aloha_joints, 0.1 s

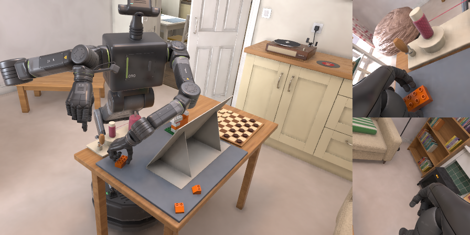R joints 100 69 -71 121 66 -98 70, 469 -338 292, -1 0 -100, 91 -42 -1, 29, tips 15 16 124, 15 77 126, 6 43 74, -10 40 66, -21 39 59. L joints 78 -12 -90 55 109 -72 -79, 387 -194 34, 0 0 -100, 75 66 -1, 45, tips 15 -16 124, 24 -77 125, 6 -77 125, -10 -40 66, -21 -39 60. Torso joints 207. Base. Camera 1300 -480 785, -75 44 -49, 47 88 8
[1.359, -0.203, -1.567, 0.967, 1.896, -1.263, -1.377, 0.47, 0.015, -0.016, 0.124, 0.024, -0.077, 0.125, 0.006, -0.077, 0.125, -0.010, -0.040, 0.066, -0.021, -0.039, 0.060, 1.738, 1.208, -1.231, 2.104, 1.146, -1.706, 1.222, 0.31, 0.015, 0.016, 0.124, 0.015, 0.077, 0.126, 0.006, 0.043, 0.074, -0.010, 0.040, 0.066, -0.021, 0.039, 0.059, 0.207, 0.000, 0.000, 0.000]

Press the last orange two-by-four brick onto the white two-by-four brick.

[1.358, -0.202, -1.567, 0.968, 1.894, -1.261, -1.378, 0.46, 0.015, -0.018, 0.124, 0.024, -0.076, 0.125, 0.006, -0.076, 0.125, -0.010, -0.040, 0.066, -0.021, -0.039, 0.060, 1.738, 1.208, -1.231, 2.104, 1.146, -1.706, 1.223, 0.31, 0.015, 0.016, 0.124, 0.015, 0.077, 0.126, 0.006, 0.043, 0.073, -0.010, 0.040, 0.066, -0.021, 0.038, 0.059, 0.207, 0.000, 0.000, 0.000]
